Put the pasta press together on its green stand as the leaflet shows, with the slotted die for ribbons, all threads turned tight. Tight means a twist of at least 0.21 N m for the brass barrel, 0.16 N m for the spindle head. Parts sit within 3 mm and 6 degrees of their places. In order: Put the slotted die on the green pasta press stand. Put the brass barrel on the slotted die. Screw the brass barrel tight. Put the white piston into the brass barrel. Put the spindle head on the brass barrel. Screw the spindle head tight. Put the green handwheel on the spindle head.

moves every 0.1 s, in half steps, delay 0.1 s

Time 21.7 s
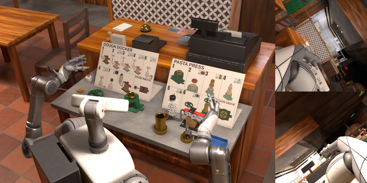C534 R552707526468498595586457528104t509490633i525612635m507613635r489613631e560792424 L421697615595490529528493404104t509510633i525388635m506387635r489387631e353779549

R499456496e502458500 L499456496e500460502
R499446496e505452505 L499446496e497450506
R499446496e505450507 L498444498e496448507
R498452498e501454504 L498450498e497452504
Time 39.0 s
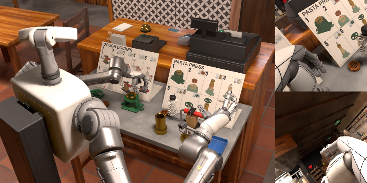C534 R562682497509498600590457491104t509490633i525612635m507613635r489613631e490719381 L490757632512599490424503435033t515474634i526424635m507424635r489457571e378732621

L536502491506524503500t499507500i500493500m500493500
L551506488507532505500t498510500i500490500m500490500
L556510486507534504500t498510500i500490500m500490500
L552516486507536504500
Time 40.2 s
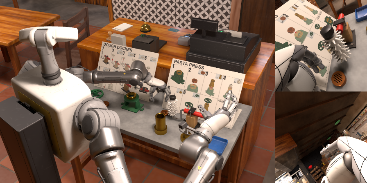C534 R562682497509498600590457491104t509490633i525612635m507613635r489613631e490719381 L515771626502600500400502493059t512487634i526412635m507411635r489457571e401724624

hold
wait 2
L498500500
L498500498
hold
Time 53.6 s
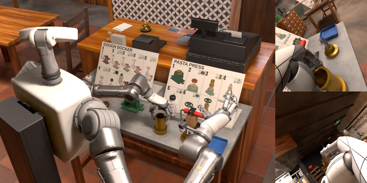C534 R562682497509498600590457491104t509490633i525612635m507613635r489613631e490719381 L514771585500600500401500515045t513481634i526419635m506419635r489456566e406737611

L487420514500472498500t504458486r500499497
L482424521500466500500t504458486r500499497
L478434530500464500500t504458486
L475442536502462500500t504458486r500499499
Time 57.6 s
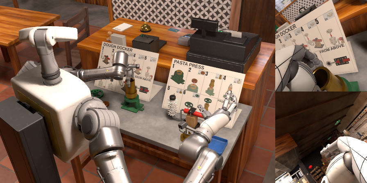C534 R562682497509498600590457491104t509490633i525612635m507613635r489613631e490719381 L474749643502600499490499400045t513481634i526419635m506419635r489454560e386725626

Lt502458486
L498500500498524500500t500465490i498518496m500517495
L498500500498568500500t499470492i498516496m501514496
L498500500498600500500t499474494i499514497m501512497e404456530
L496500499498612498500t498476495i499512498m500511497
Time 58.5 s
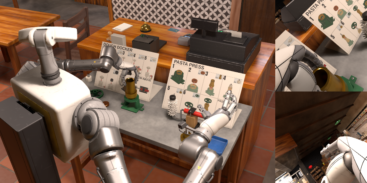C534 R562682497509498600590457491104t509490633i525612635m507613635r489613631e490719381 L475749643499600498409498459047t513482634i526419635m507419635r489454560e364710634

L496500499496612499500t498482497
L498498500498612500500t498482497i499509499m500508498
L498498500498612500500t498483497
L498496498498614502500t498483497
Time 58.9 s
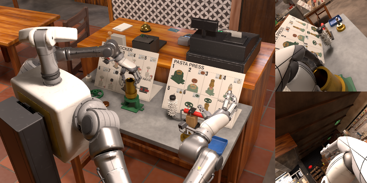C534 R562682497509498600590457491104t509490633i525612635m507613635r489613631e490719381 L475750643498600499408498538047t513482634i526419635m507419635r489454560e368698638

L498496498498614502500t497483497
L498496498498614502500t497483497
L496494497500614502500t497483497
L496494497502614502500t497483497e618472482
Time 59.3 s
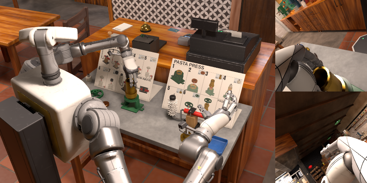C534 R562682497509498600590457491104t509490633i525612635m507613635r489613631e490719381 L475750643499600500466500594047t513482634i526419635m507418635r489454560e389696639

L496498497501590504500t499492499i499505499m500504499e593460486
L496498497501548504500t500499500i501500500m500501500e552460494
Lt500501500i500499500m500499500
Le510484500
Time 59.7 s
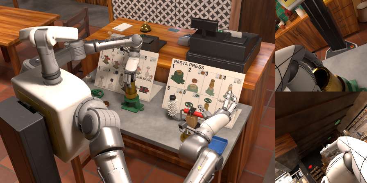C534 R562682497509498600590457491104t509490633i525612635m507613635r489613631e490719381 L475750642498600501526499597048t513483634i526419635m507418635r489454560e405690637

L496498501500474500500i500498500m500498500
L496498501499430496500t500500499i500498500m500498500
L494500501499398494500t499504500i500494500m500495500r500500501
L493498503499388496500t499506500i500493500m500493500r500502505
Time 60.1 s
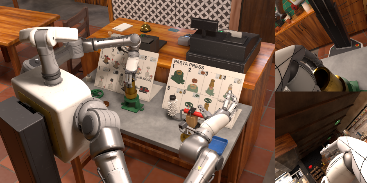C534 R562682497509498600590457491104t509490633i525612635m507613635r489613631e490719381 L475750642498600501504499600052t513484634i526417635m507416635r489454560e400688638

L494496501498386498500t499504500r500501506
L496498499498386498500m500497500r500501506
L498498500501388496500r500501506
L498498500501394496500r500501505
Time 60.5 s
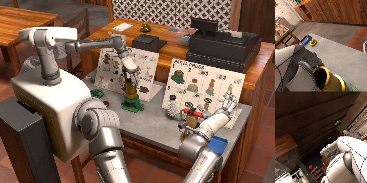C534 R562681497509498600590457491104t509490633i525612635m507613635r489613631e490719381 L474750643498600501430498571063t512489634i526410635m507410635r489455566e376689641

L497498495499400496500e434510491
L497498493499400496500e452556483
L499498496501398496500
L498500498503392496500e501588476
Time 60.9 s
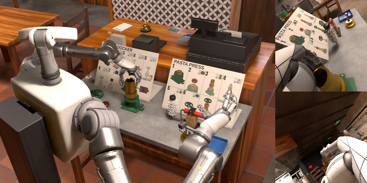C534 R562682497509498600590457491104t509490633i525612635m507613635r489613631e490719381 L474749643498600499400498504063t512489634i526410635m507410635r489456571e362692639

L500498500503388496500
L500498500502386498500
L500498498504386501500t500498500i500502500m500502500
L500498498504386501500t501494500i500505500m500505500e604556478
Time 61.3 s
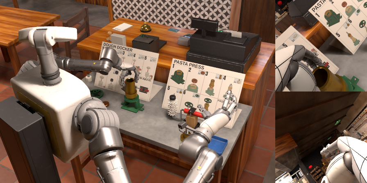C534 R562682497509498600590457491104t509490633i525612635m507613635r489613631e490719381 L474750643500600498428499431063t512489634i526410635m507410635r489456571e367709634

L500498498504392501500t501491501i500509500m500509500
L498498498502432502500t502489501i500510500m500510500
Lt500498500i500503500m500503500
L496498499502496502500t500496499i499501500m500502499
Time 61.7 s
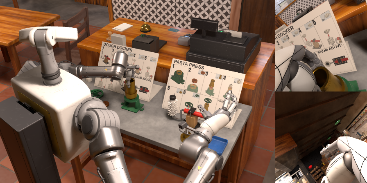C534 R562682497509498600590457491104t509490633i525612635m507613635r489613631e490719381 L475750643501600499489499401049t513482634i526417636m507416636r489456571e385719630

Lt500490498i499504499m500505498r500500497
Lt501485498i499507499m500507498
Lt501486498r500500497
L496498501500508500500t501484497i499509499m499509498r500500497
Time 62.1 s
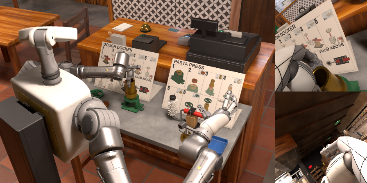C534 R562682497509498600590457491104t509490633i525612635m507613635r489613631e490719381 L474750643500600500490500400048t513481634i526417635m507417635r489456569e386719630

L498498502500546500500t501484497r500500497e456474518
L498498502500588500500t501484497m500509498r500500497
L496498501500608498500t501483497r500499497
L494498499498614498500t501483497r500499497
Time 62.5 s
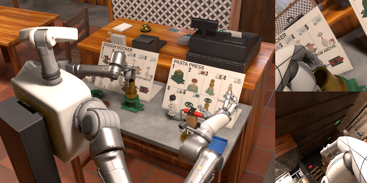C534 R562682497509498600590457491104t509490633i525612635m507613635r489613631e490719381 L475750643499600500459499409047t513481634i526419635m506418635r489456565e377714633

L496498499498614498500t501483497r500499497e425430520
L496498499498612498500t501484497
L496498499498608498500t501484497r500499498
L496500499496602497500t501484497e506418522
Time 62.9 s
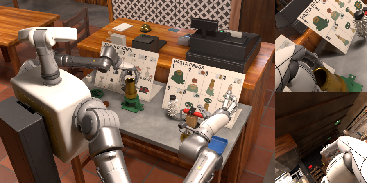C534 R562682497509498600590457491104t509490633i525612635m507613635r489613631e490719381 L474750643498600501405499468047t513481634i526418636m507418635r489455562e362700637

L496498501496598499500t501484497r500499499
L498498502498598500500t500484497
L498498500498602500500t500485497
L498498500498608500500t500484497
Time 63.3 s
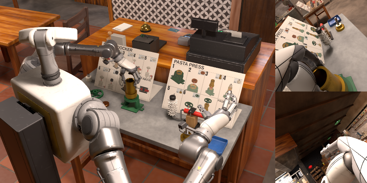C534 R562682497509498600590457491104t509490633i525612635m507613635r489613631e490720381 L474750643499600501408499539047t514480634i526418636m507418635r489454560e367688640

L498498500498612500500t500484497
L498498498498614502500t500485497
L498498498500614502500t500485497e627492486
L498498498500614502500t500485497
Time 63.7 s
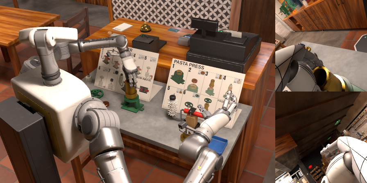C534 R562682497509498600590457491104t509490633i525612635m507613635r489613631e490720381 L474750643501600500464500593047t514480634i526418636m507417635r489454560e387690640

L498496498500594502500t500491499i499505499m500505499e598486478
L498496498502552502500t500499500i500501500m500501500
Lt500499500i500499500m500499500
Lt500500499i500499500m500499500
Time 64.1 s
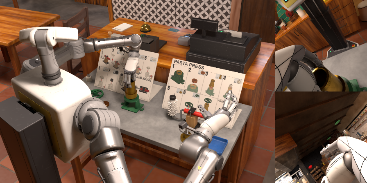C534 R562682497509498600590457491104t509490633i525612635m507613635r489613631e490719381 L474750643501600500525500597048t513482634i526418636m507418635r489454560e404688637

L496498499500480500500t500500499i500499500m500499500
L498500500500436500500t500501500i500498500m500498500
L496500499500400500500t499504501i500495500m500495500e411506519
L494498501498388500500t499506501i500493500m500494500r500502505
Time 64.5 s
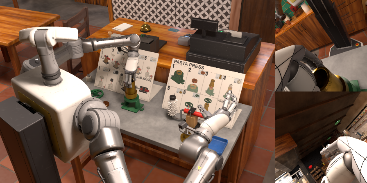C534 R562682497509498600590457491104t509490633i525612635m507613635r489613631e490719381 L475750643500600501506499600051t513483633i526416636m507416636r489454560e400689638

L494496501498386498500i499495500r500503507
L496496499501386496500t500502500r500503507e388486509
L496498499501390496500r500501506
L496498499499396496500r500500504
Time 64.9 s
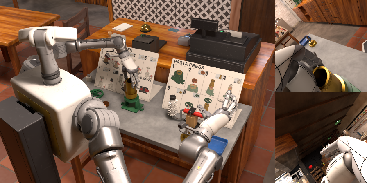C534 R562681497509498600590457491104t509490633i525612635m507613635r489613631e490719381 L474750643498600501431498573063t512489634i526410636m507410636r489457567e377687641

L496498497499402496500
L499498494501406496500e448548486
L499498494501404496500r500500501e468592477
L498500498501396496500
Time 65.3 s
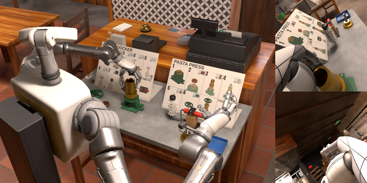C534 R562682497509498600590457491104t509490633i525612635m507613635r489613631e490719381 L474750643498600500400498509062t512489634i525410636m507410636r489457570e363688640

L500498500503390496500
L500498500502386498500
L500498498502386500500t500499500m500501500
L500498498504386501500t501496500i500504500m500504500
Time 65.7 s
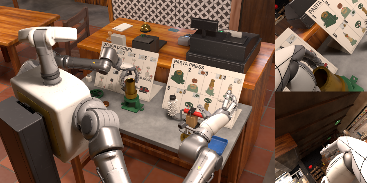C534 R562682497509498600590457491104t509490633i525612635m507613635r489613631e490719381 L474750643500600498424499436062t512489634i525410636m507410636r489457571e366706636

L500498498504388501500t501492500i500507500m500508500
L498498498504420503500t502490500i500510500m500510500
L498498498504464503500t502489500i500511500m500510500
L496498499502492502500t500497499i500501499m500502499
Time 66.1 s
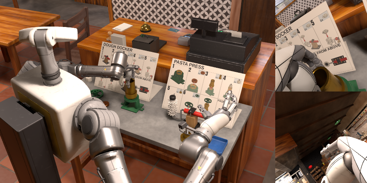C534 R562682497509498600590457491104t509490633i525612635m507613635r489613631e490719381 L475750643501600499487499401050t513482634i525416636m507417636r489457571e384717631

Lt500491499i499502499m500503498r500500497
L496498499t501485497i499505498m500506497
Lt501486498i499507499r500500497
Lt501484497i499509499m500509498r500500497
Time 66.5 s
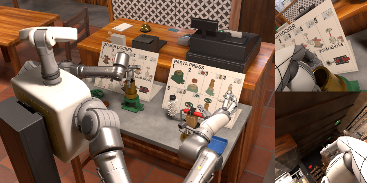C534 R562682497509498600590457491104t509490633i525612635m507613635r489613631e490719381 L474750643500600500490500400048t513481634i525417635m507417635r489457569e385718630

L498498502500532500500t501485497r500500497
L498498502500578500500t501485497r500500497e426462522
L496498499500606498500t501484497r500499497
L496498499500612498500t501483497i500507499r500499497
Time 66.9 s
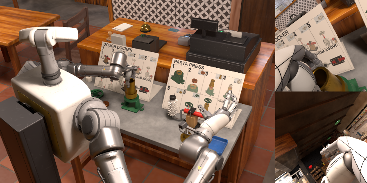C534 R562682497509498600590457491104t509490633i525612635m507613635r489613631e490719381 L475750643499600500465499406047t513481634i525418635m507418635r489457566e378714633

L496498499498614498500t501484497r500499497e421432519
L496498499498614498500t501484497
L496498499496610497500t501484498r500499498
L496498499496602497500t501484498e500418520
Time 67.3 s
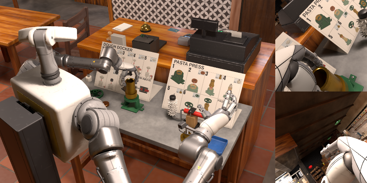C534 R562682497509498600590457491104t509490633i525612635m507613635r489613631e490719381 L474750643498600501407499463047t513481634i526418635m507418635r489455562e363700637

L496498501498598500500t501484498r500499499
L496498501498596500500t501484497r500498499
L498498500498600500500t501485497
L498498500498606500500t501485497i499509499
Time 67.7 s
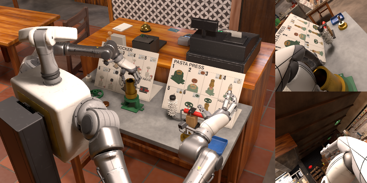C534 R562682497509498600590457491104t509490633i525612635m507613635r489613631e490719381 L474750643499600501406499534047t514480634i526417635m507418635r489454560e366687640

L498498498498612500500t501485498
L498498498498614502500t501485498
L498498498498614502500t501485498e625496488
L498498498500614502500t501485497
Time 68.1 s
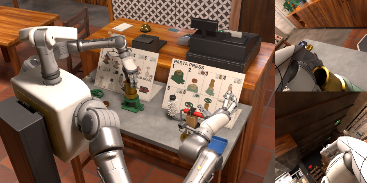C534 R562682497509498600590457491104t509490633i525612635m507613635r489613631e490719381 L474750643501600501458500591047t514480634i526417635m507417635r489453560e385690640

L496498497502604502500t500489498i499506499m500506498e610488479
L496496497501564504500t500497500i500502500m500502500
L496496499499524504500t500500501i500499500m500499500
L496498499t500501500
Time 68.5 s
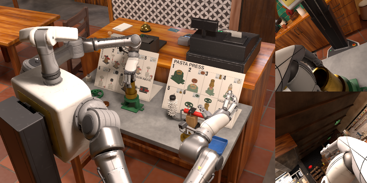C534 R562682497509498600590457491104t509490633i525612635m507613635r489613631e490719381 L475750643501600500525500597048t513482634i526418635m507418635r489453560e404687637

L496498499500490500500i500499500m500499500
L496500499502448500500i500499500m500499500
L496500499500408500500t500502500i500496500m500496500e419506519
L494498501500390500500t499506500i500493500m500493500r500502504
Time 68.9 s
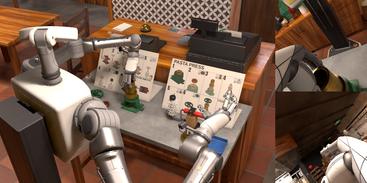C534 R562682497509498600590457491104t509490633i525612635m507613635r489613631e490719381 L475750643500600501511499599051t513484634i526416635m507416635r489453560e401688638

L494496501498386498500i500495500m500495500r500501505e387494516
L494498499498386498500t499504500m500497500r500501506
L496498499500388498500t500501500r500501506
L498498500501396496500r500501505
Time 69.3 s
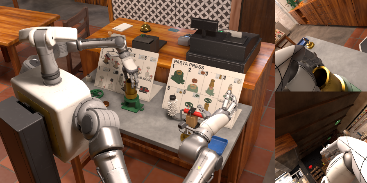C534 R562682497509498600590457491104t509490633i525612635m507613635r489613631e490719381 L474751643498600501435498576062t512489634i526410635m507410635r489454565e379686641

L496500497501404496500r500502504
L497500495499408496500e447526490
L499498494499406496500r500501502e457574481
L499498496501402496500e478596477
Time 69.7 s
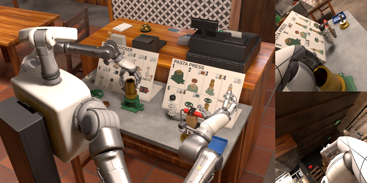C534 R562682497509498600590457491104t509490633i525612635m507613635r489613631e490719381 L474750643498600500401498514063t512489634i526410635m507410635r489456570e364686640

L498500498503394496500
L500498500504388499500
L500498498504386499500
L500498498502386500500t500497500i500503500m500503500
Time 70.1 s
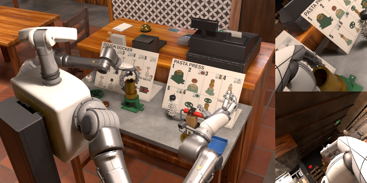C534 R562681497509498600590457491104t509490633i525612635m507613635r489613631e490719381 L474750643499600499418499442063t512489634i526410635m507410635r489457572e364704636

L498500498502386500500t501494500i500506500m500506500e604554478
L498498498504404503500t501491500i500509500m500509500
L498498498504446503500t502490500i500511500m500511500
Lt502491500i500505500m500505500
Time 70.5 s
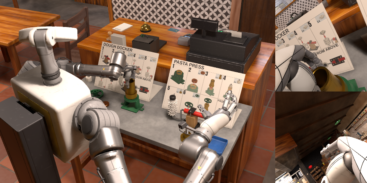C534 R562682497509498600590457491104t509490633i525612635m507613635r489613631e490719381 L474750643501600499483499401052t513484634i526416635m507415635r489457572e382715632

Lt500497500i499501500m500502499
Lt500491499i499503499m499505498r500500497
Lt501485497i499507498m499508497
Lt501485497r500500497
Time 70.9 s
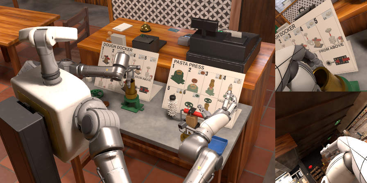C534 R562682497509498600590457491104t509490633i525612635m507613635r489613631e490719381 L475750643500600500490500400049t513482634i526418636m507416636r489457571e385716631

L496498501500516500500t501484497i499510499m500511498r500500497
L496498501500558500500t501484497r500500497
L496498499500596500500t501484497m500510498r500500497e409452525
L494498499500612500500t501483498i499508499r500500497
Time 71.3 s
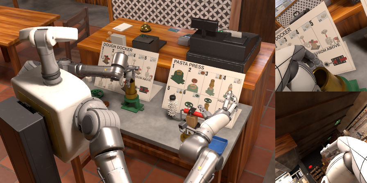C534 R562682497509498600590457491104t509490633i525612635m507613635r489613631e490719381 L475750643500600500473500404047t513482634i526419635m507418636r489457567e380714633

L494500499498614498500t501483497r500499497
L496500499496614497500t501483497r500499497
L496498499498612498500t501483497r500499497
L496500499498604498500t501484497r500499498e488416520
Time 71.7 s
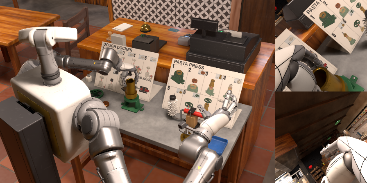C534 R562682497509498600590457491104t509490633i525612635m507613635r489613631e490719381 L475751643499600500411499455047t513481634i526419636m506418636r489456563e364702637

L496500501498596500500t501483497
L495500503498594500500t500483497r500498499
L497498504498594500500t500484497
L498498502498598500500t500484497
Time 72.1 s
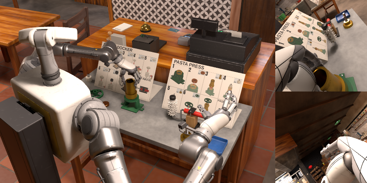C534 R562682497509498600590457491104t509490633i525612635m507613635r489613631e490719381 L474751643499600501403499525047t513481634i526419636m506418636r489454561e365687640

L498498502498606500500t500484497
L498498500498612502500t500484497i499509498
L498498500500614502500t500484497
L498498500500616502500t500484497e627492484
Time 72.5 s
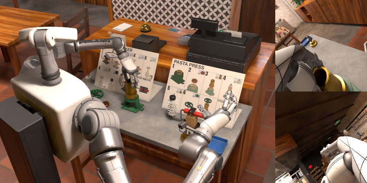C534 R562682497509498600590457491104t509490633i525612635m507613635r489613631e490719381 L474751643501600501447500585047t513481634i526419636m506418636r489453560e381689641

L498498500500614502500t500484498e626480480
L498498500502590502500t500492499i499504500m500505499
L498498498502546502500t500499500i500499500m500500501
Lt500500499m500499500
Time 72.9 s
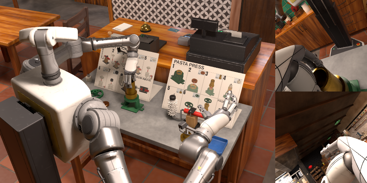C534 R562682497509498600590457491104t509490633i525612635m507613635r489613631e490719381 L474751643501600500520500598047t513482634i526419635m506418636r489453560e403687638

L498498500t500500499i500499500m500499500
L498498500500476502500t500500499i500499500m500499499
L498498500500432502500t500501501i500499500m500499500
L496498499500398500500t499504501i500495500m500495500e406502520
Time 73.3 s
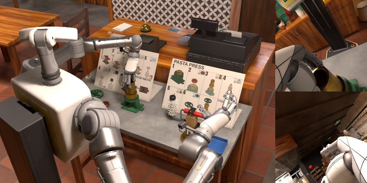C534 R562682497509498600590457491104t509490633i525612635m507613635r489613631e490719381 L475751643500600500520500598051t513484633i526417635m506416636r489453560e404687638

L494498501500388498500t499506501i500493500m500494500r500502505
L492498500500386498500t499504500r500503507e383490514
L494498501500386498500r500503507e388480509
L498498500501390496500i499499500r500501506
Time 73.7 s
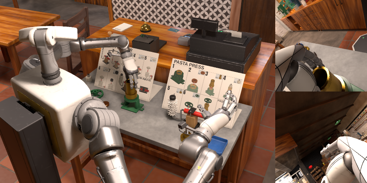C534 R562681497509498600590457491104t509490633i525612635m507613635r489613631e490718380 L474751643498600501446498584062t512489634i526410635m506411636r489455564e383686641

L498498500501400496500t500499500r500500504
L496498497499406496500r500500503
L497498493499410496500e445546487
L499498494501408496500e465594479
